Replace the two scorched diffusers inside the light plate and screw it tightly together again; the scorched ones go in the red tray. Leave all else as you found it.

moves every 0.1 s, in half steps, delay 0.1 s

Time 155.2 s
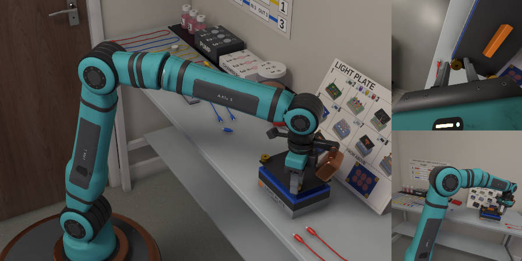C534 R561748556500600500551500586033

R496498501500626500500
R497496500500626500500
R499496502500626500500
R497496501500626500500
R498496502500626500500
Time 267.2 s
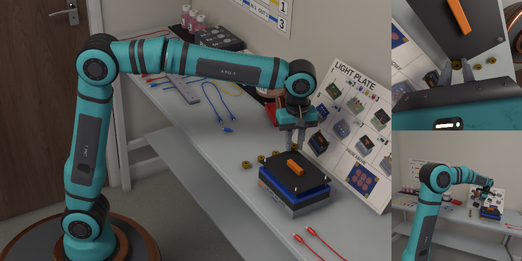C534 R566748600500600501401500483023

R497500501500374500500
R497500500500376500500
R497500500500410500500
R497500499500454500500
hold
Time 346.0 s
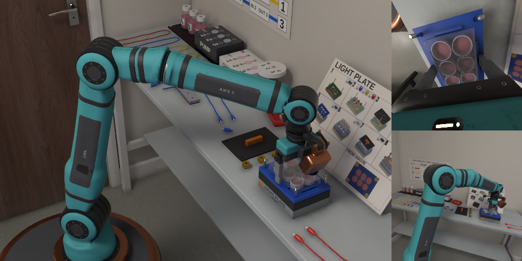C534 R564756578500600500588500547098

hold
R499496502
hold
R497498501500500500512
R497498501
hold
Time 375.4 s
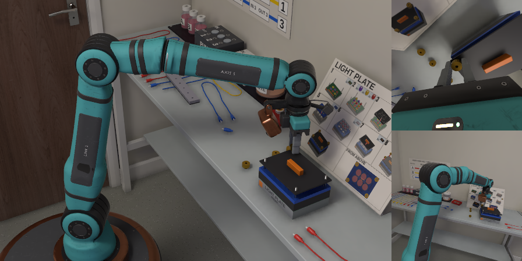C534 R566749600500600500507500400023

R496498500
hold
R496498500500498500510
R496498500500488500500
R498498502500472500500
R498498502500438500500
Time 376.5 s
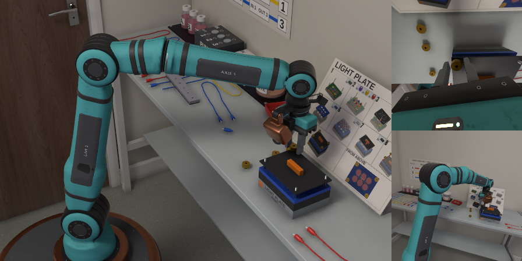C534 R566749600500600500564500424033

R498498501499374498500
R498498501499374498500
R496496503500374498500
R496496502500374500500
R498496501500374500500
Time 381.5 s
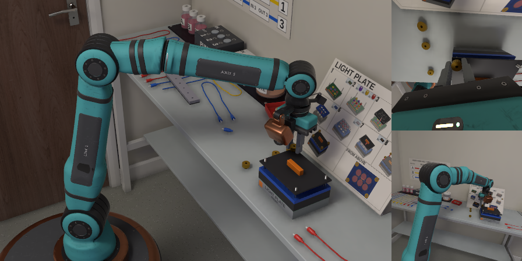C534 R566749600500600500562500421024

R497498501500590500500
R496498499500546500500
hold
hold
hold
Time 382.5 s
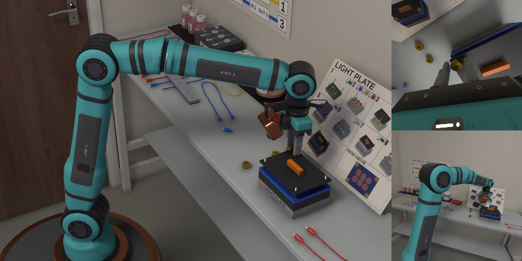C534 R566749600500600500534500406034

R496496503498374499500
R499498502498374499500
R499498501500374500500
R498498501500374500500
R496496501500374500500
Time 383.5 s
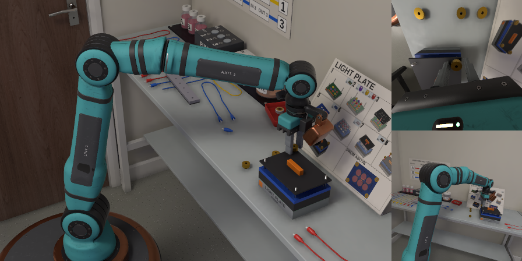C534 R566749600500600500570500572034

R497496500500374500500
R498496501500374500500
R498496501499374498500
R498498502500374498500
R496498501502374500500
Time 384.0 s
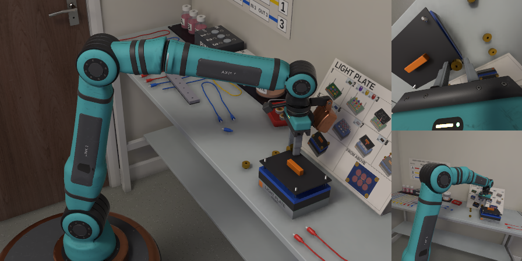C534 R566749600500600500475500597034

R496498500502374501500
R498498499500374500500
R497496500500374500500
R498496501500382500500
R498496501500418500500
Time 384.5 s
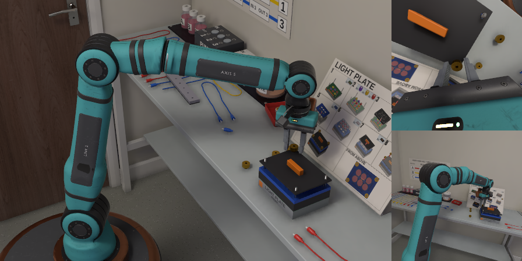C534 R566749600500600500405500530034

R498498500
hold
hold
hold
R498496502500514500466
R498496502500534500500
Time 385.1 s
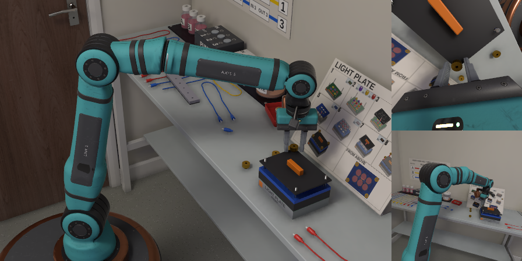C534 R566749600500600500400500504034

R498498502500568500500
R498498500500600500500
R498498500500620500500
R498498501500626500500
R498498501500626500500
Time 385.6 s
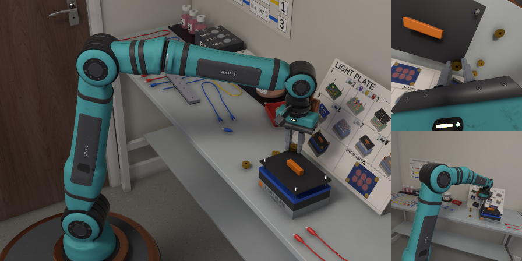C534 R566749600500600500419500558023

R499498501500626500500
R499498502500626500500
R497496501500626500500
R498496500500626500500
R498496500500626500500
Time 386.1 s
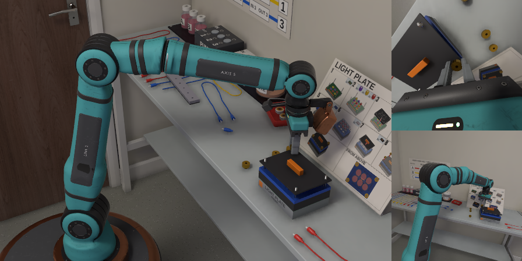C534 R566749600500600500507500600023

R498496501500628500500
R498496501500628500500
R498496501500626500500
R498496499500626500500
R498496499500626500500
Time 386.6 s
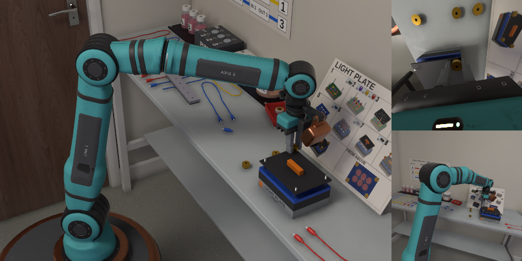C534 R566749600500600500589500546023

R498496499500626500500
R498496500500626500500
R498496500500626500500
R497496499500626500500
R497496499500626500500
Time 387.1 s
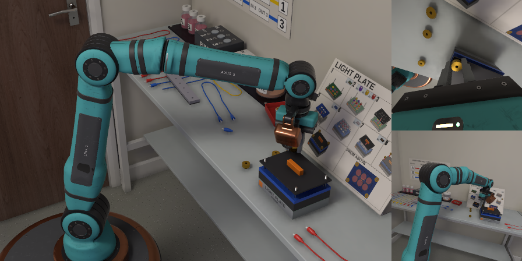C534 R566749600500600500586500448023

R497496500500626500500
R497496500500620500500
R497496501500582500500
hold
hold
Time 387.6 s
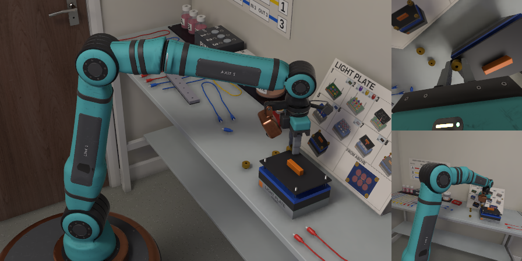C534 R566749600500600500509500400023

hold
R496496500500486500510
R496496500500468500500
R498496500500432500500
R498498502500398500500
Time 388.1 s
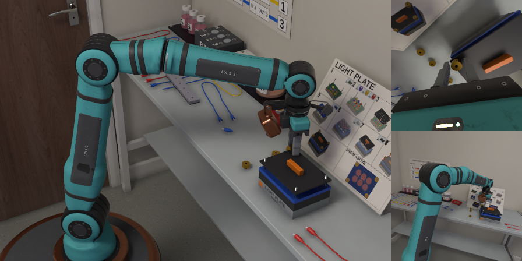C534 R566749600500600500514500401033

R498498501500378500500
R497498501500372500500
R497496500500372500500
R498496501499370498500
R498496501499370498500
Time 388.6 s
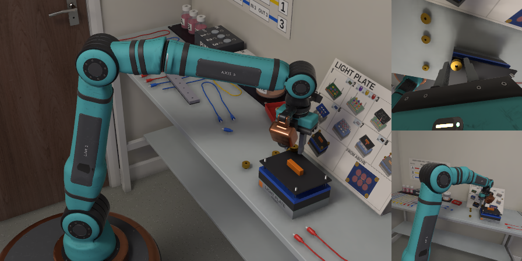C534 R566749600500600500587500451033

R496498501499370498500
R496498502500372500500
R498498502500372500500
R497496501500372500500
R497498501500372500500
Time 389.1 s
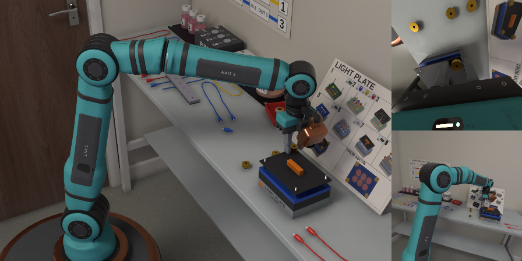C534 R566749600500600500586500551033

R497496500501372499500
R498496501502370499500
R498496501501370497500
R498498500500370498500
R496498500500372500500
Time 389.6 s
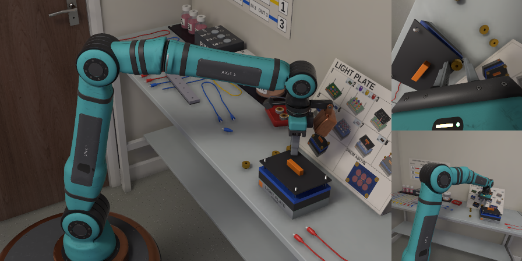C534 R566749600500600500500499600033

R498498502500372500500
R497498501500372500500
R497496500500378500500
R497496500500418500500
R498496501500462500500
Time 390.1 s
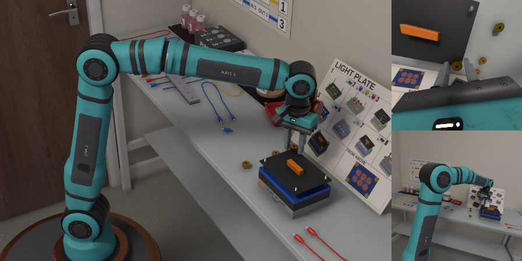C534 R566749600500600500414500551033

hold
hold
R496498501500500500500
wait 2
R498496501500514500467
R498496501500532500500
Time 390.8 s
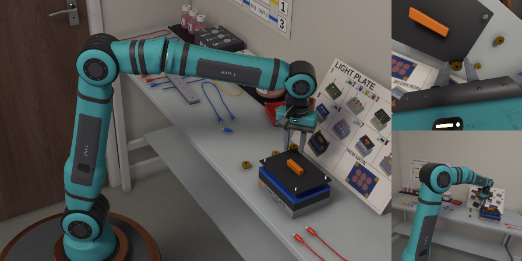C534 R566749600500600500407500536029

R498498501500570500500
R498498501499602498500
R498498501499624498500
R499498501500628500500
R499498502500628500500
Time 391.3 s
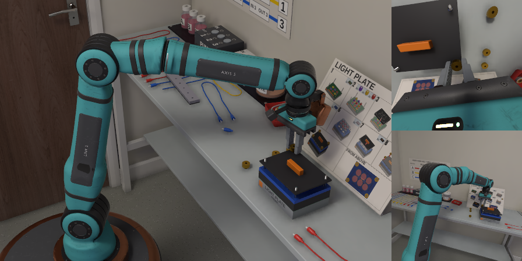C534 R566749600500600500451500587023

R498498499498628499500
R498498500498628500500
R498498500498630500500
R498498500498630500500
R498498501498628501500
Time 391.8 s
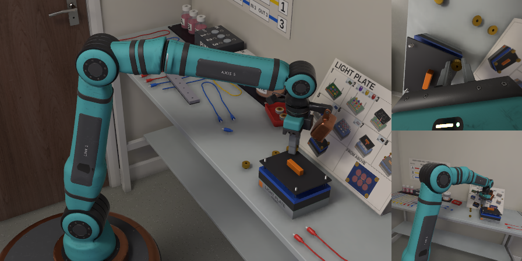C534 R566749600500600500551500586023

R497498500499628498500
R499498499499628499500
R498498499497630501500
R498498499499630502500
R498498500500628500500
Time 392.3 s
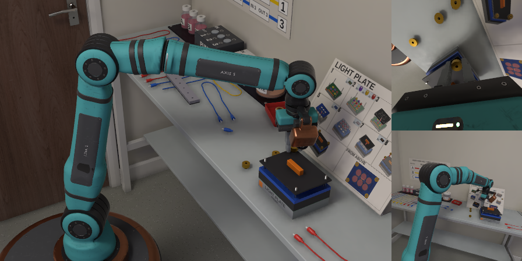C534 R566749600500600500599500511023

R498498500500628500500
R497498499500628500500
R497498499500630500500
R497498500500630500500
R497498500500622500500
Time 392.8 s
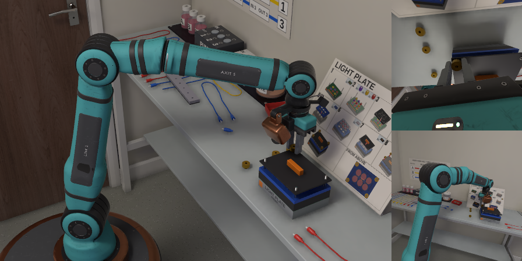C534 R566749600500600500551500414023

R497498501500582500500
R498498500500538500500
hold
hold
hold
R496498500500500500512
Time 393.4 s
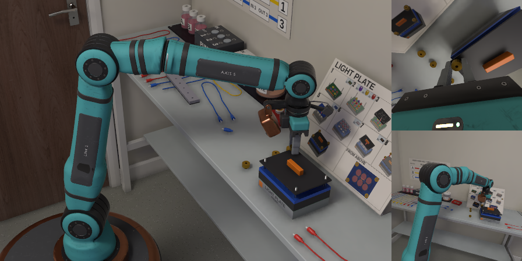C534 R566749600500600500506500400023

hold
hold
R498496502
hold
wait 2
R498470502
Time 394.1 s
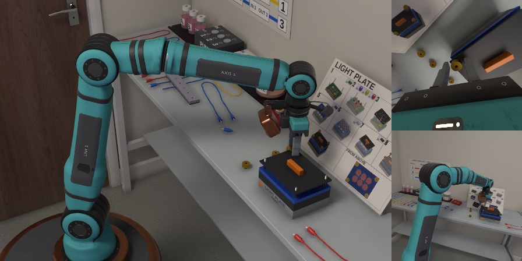C534 R566749600500600500506500400035

R498446502500494500500
R493436510500464500500
R491450519500430500500
R485472534500400500500
R482488545500388500500
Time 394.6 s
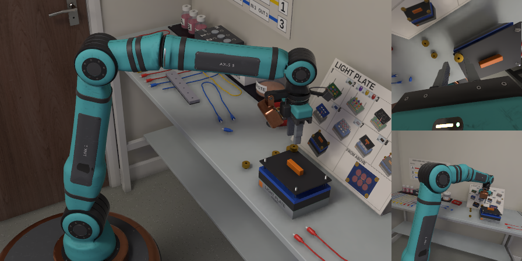C534 R565740602500600500533500406035

R478502552500382500500
R480508552500380500500
R479514550500380500500
R481520548500382500500
R481526546500382500500
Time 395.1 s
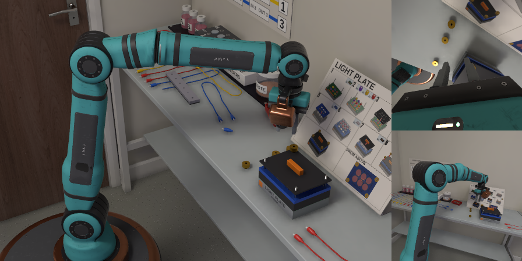C534 R561741614499600500596500473035

R483532542500382500500
R486538536502380498500
R486544530502380498500
R488548523501380498500
R489552519500382500500
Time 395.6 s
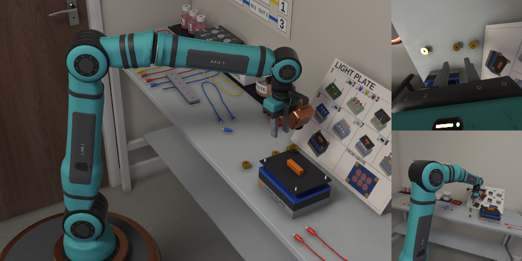C534 R558751622500600500577500564035

R494552514500386500500
R494552509500392500500
R495542504502412499500
R497528503502436500500
R498514500500466500500
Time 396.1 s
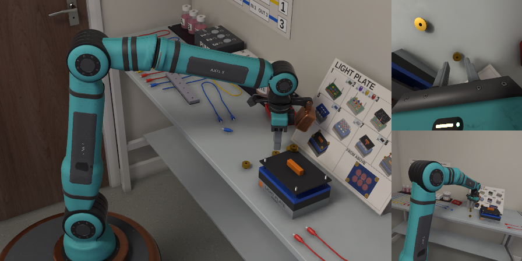C534 R557762625500600500504500600035

R498504500500486498500
hold
hold
hold
R498510502
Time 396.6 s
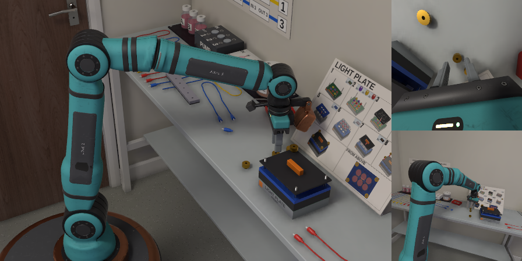C534 R557764624500600500494500600035

R496524504
R496534504500500502500
R496534502
R498530500
R498522500
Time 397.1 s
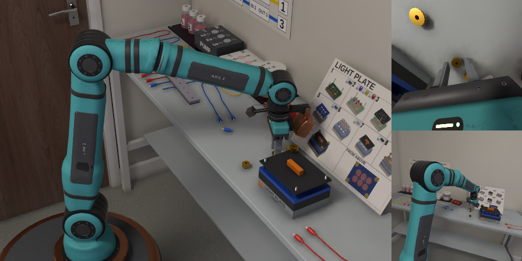C534 R557770625499600500494500600035

R498512500
hold
hold
R498498502
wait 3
R498498500500500498464
hold
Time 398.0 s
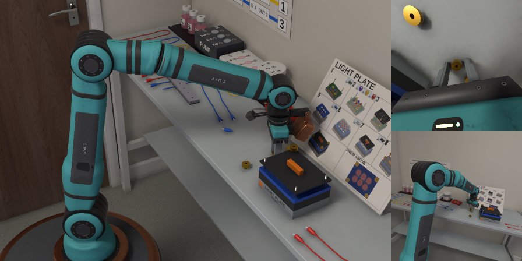C534 R557773625500600500494500600035

hold
hold
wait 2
R498484500
R498468500500494500500
R498436498500466500500
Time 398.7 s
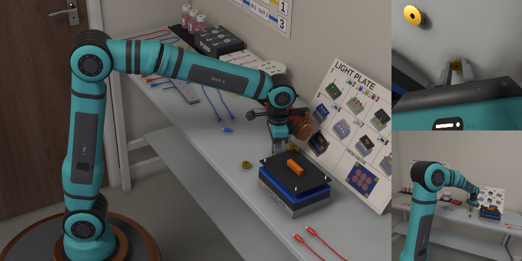C534 R557772625500600500494500600024

R499410492500432500500
R499388476500404500500
R501382457500394500500
R502390433500394500500
R505406411500398500500
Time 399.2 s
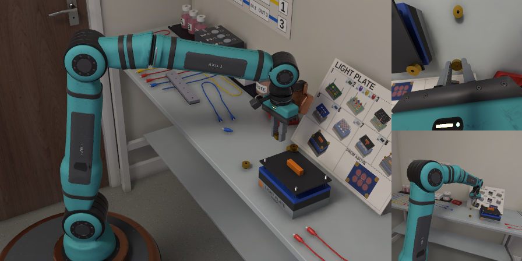C534 R557750619500600500437500577024

R504428392500400500500
R506448381498402501500
R506466373498404501500
R506478370498404501500
R505486368498404500500
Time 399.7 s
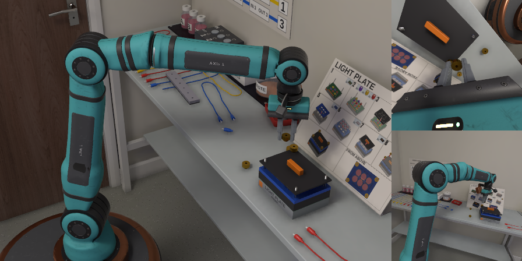C534 R559736593500600501400500509024

R505492368498402500500
R506498367498402500500
R505506373498404499500
R503526396498412499500
R504542426498424499500
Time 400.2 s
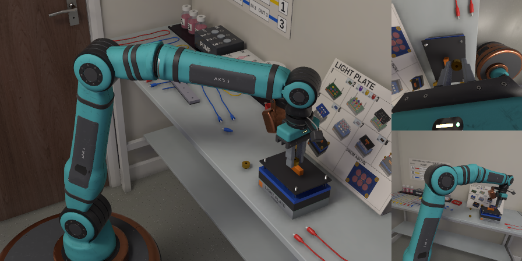C534 R561736563500600501423501436024

R501540462497450500500
R499524486
hold
hold
R498498501
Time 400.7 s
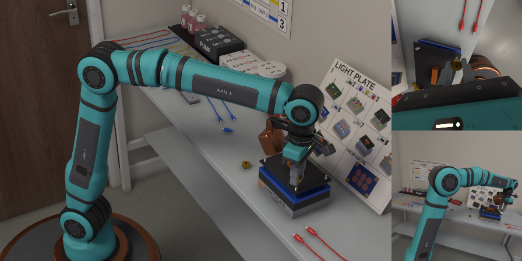C534 R561742556500600500445500417024

hold
hold
R498506501
R498516501
R498522501
R498520501
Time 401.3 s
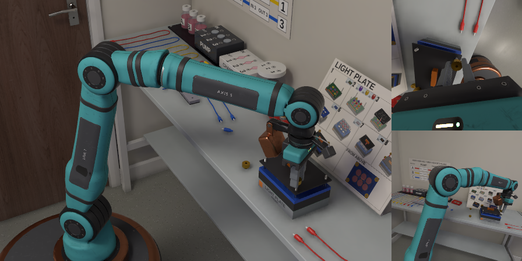C534 R561745556499600500444500417024

R498516501
R498514501
R498510501
hold
R498500501
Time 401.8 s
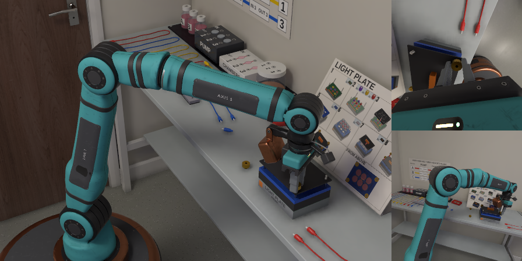C534 R562748556500600500444500417024

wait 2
R498500501500514500500
R498500501500532500500
R498500501500566500500
R498500501500598500500
R499500501500620500500
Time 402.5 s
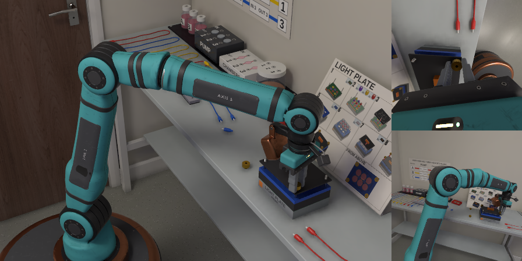C534 R561748556500600500424500435024

R497500500500626500500
R497500501500626500500
R498500502500626500500
R498500502500626500500
R498500500500626500500
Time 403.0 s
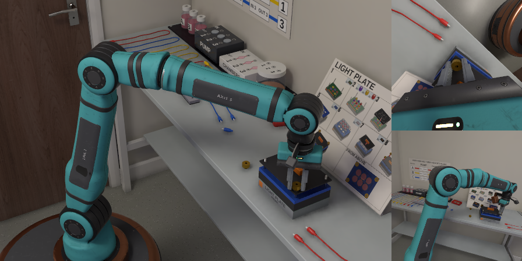C534 R561748556500600500404500529024

R498500501500626500500
R498500501500626500500
R499500501500626500500
R499500502500626500500
R499500502500626500500
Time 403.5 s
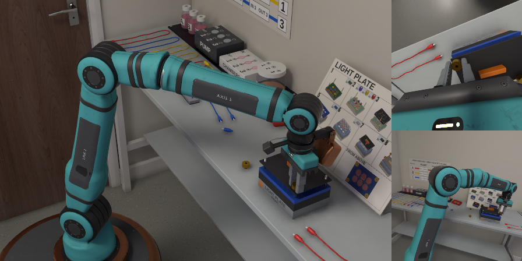C534 R561748556500600500473500596024

R498500500500626500500
R498500500500626500500
R498498500500626500500
R498498501500628500500
R498498501500628500500
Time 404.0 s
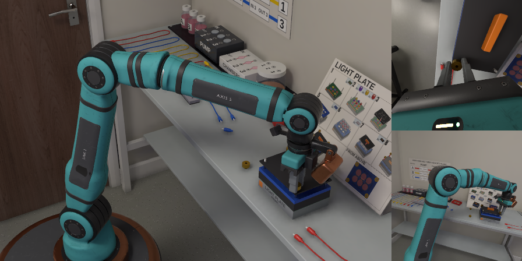C534 R561748556500600500567500574024

R499498501500626500500
R498498499500624500500
R498498499500624500500
R498498500500626500500
R498498500500626500500
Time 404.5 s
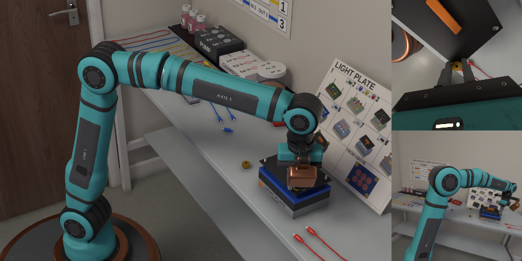C534 R561749556500600500598500482024

R498498501500626500500
R498498501500624500500
R497498500500624500500
R497498500500624500500
R497498501500626500500
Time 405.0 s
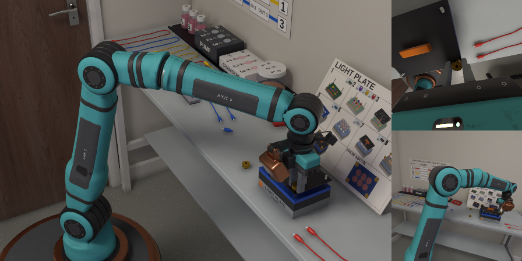C534 R562749556500600500537500407024

R498498501500606500500
R498498500500562500500
hold
R498498500500504500500
hold
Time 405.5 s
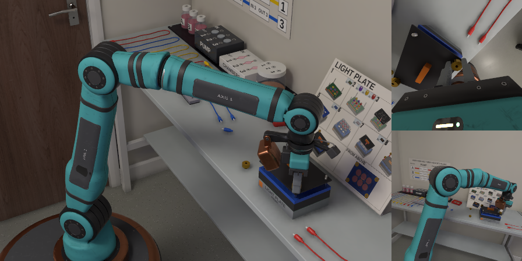C534 R562749556500600500480500402024

hold
R498498500500486500510
R498498500500468500500
R496498501500432500500
R496496502500400500500
R496496502500380500500
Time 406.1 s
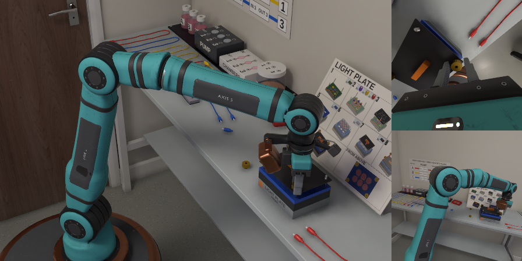C534 R562749556500600500499500400034

R498496502500374500500
R497498501500374500500
R497498501501374498500
R499498501501374499500
R498496501500374500500
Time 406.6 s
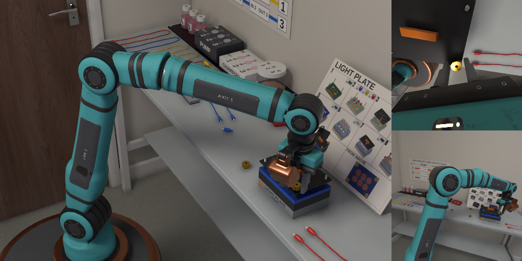C534 R562749556499600500583501445034

R498496501499374498500
R496496501500374498500
R496496500500374498500
R498496501500374500500
R499498502500374500500
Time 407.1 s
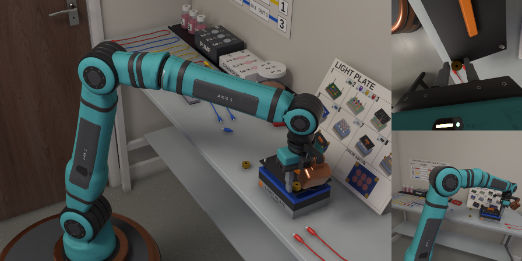C534 R561749556500600500591500542034

R497498500500374500500
R496498501499374499500
R497496502499374498500
R498496501500374500500
R498496500502374500500
